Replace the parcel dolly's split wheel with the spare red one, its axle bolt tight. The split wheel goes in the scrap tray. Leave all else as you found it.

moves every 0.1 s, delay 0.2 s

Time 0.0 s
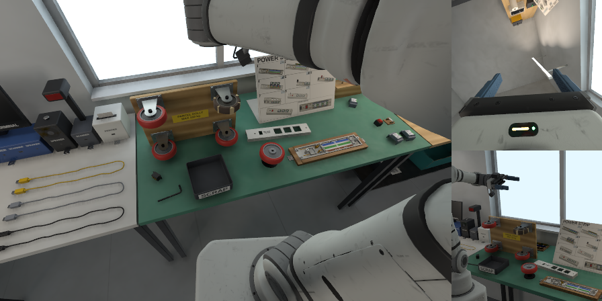C552 R552527358592507538464479591110e545509257

hold
R500502500
R500509500e500509500
R500517500e500518500
R500523500e500522500
R500525500e500521501
R500524500e499521501
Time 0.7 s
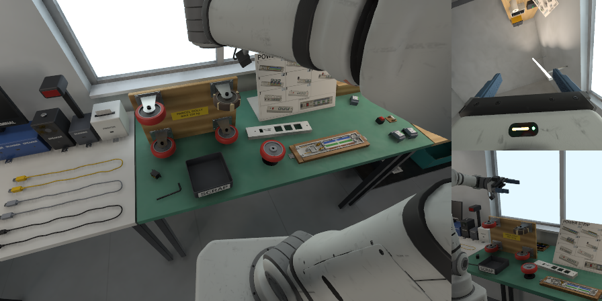C552 R552528358592507538464479591110e545508257

R500521500e500521500
R500520500e500521500
R500518500e500521500
R500512500e500519499
hold
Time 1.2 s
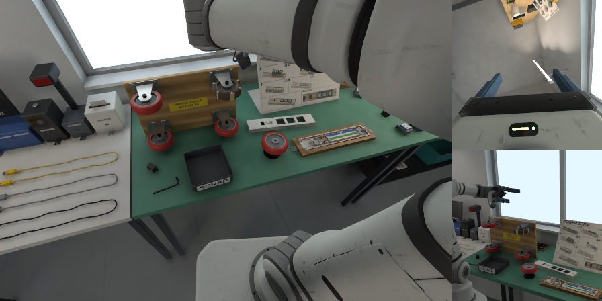C552 R552529358592507538464479591110e545509257

hold
hold
hold
hold
R490513499497495503460
R479527499493490506460
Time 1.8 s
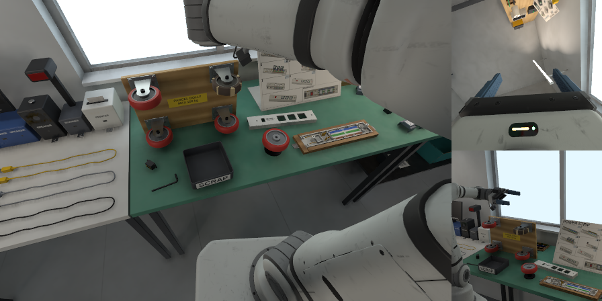C552 R552527358592507538464479591110e545509257

R469539497490487510460
R462548496487485514460
R458553495485485516460
R457555493485486518460
R456555493484488520460
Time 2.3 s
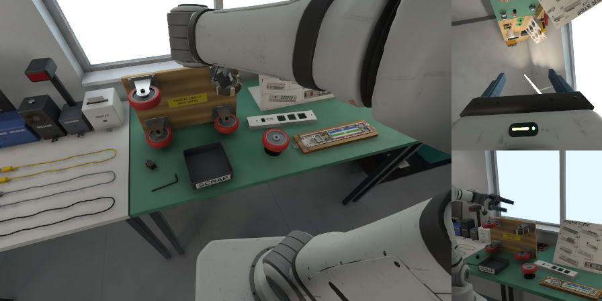C552 R539543357582525552450485585088e548510255

R455555492484491521460
R454554491484494521463
R454554490483496521500
R454553489483498522500
R454552489484500522500
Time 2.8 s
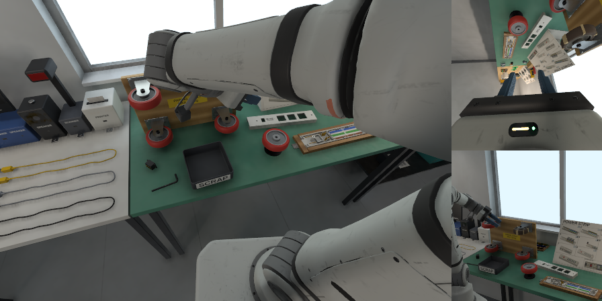C552 R515572353555565553438489578043e547509259

R453550489484502521500
R453549488484504519500
R453549489485505518500
R453548489486506517500
R453547489487507515500
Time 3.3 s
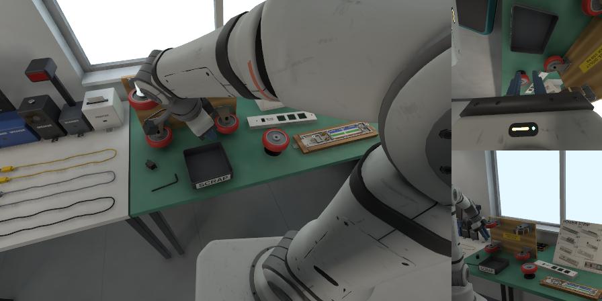C552 R492597347527591532442489581024e536509270

R453547489488507512500
R456547490489506509500
R463545492491505507500
R478539495495503504500
R491530498
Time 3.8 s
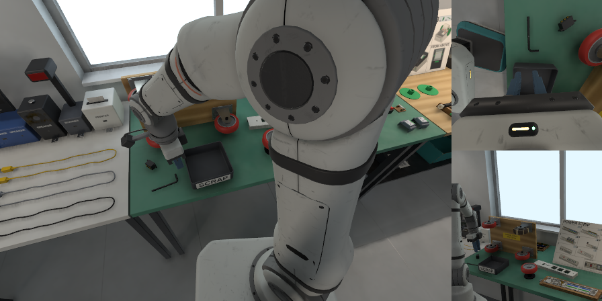C552 R465626340504600505455498589024e518513286

R498516500
R500506500
hold
hold
hold
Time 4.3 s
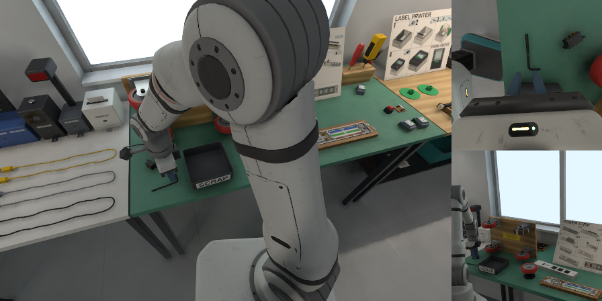C552 R459639339501600500458500591024e509517293

R497510501500501501500
R494521501
R493526501500501500500
R495522500
R497516500
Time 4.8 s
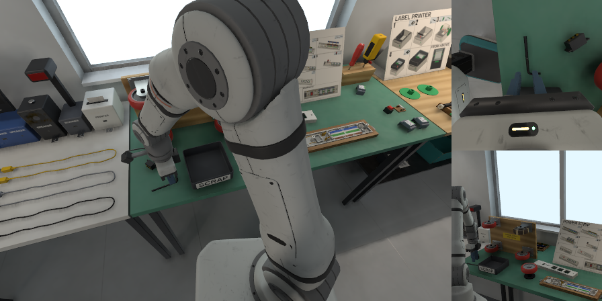C552 R457645339500600500459500591024e506518296

R498511500
R499509500
R500508499
R501505500
R500502500
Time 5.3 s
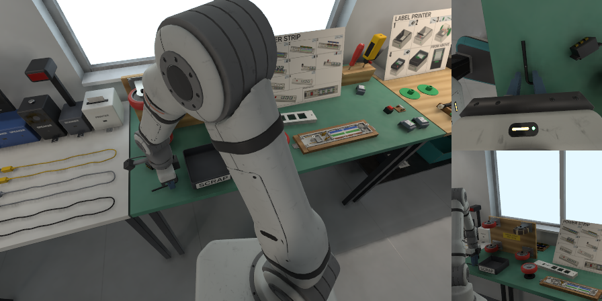C552 R456653339500600500459500591024e501522300

R500502500500500500476
hold
hold
hold
hold
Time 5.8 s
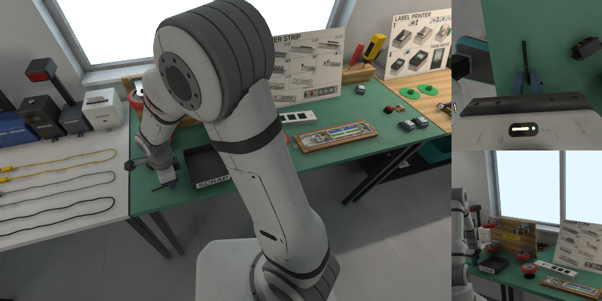C552 R456653339500600500459500591010e500522300

hold
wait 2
R501486501
R503469502501498500500
R510455505506488498500
R518451509512476496500
